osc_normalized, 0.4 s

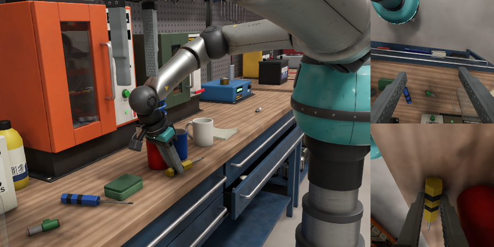R 393 -105 18, -18 -39 -90, 91 -42 0, 22. L 295 267 327, 0 0 -100, 0 100 0, 80. Camera 66 716 384, 32 -91 -26, -94 -33 -4

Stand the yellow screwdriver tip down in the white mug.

[0.032, 0.042, 0.144, 0.000, 0.000, 0.000, 1.00, 0.000, 0.000, 0.000, 0.000, 0.000, 0.000, -1.00]
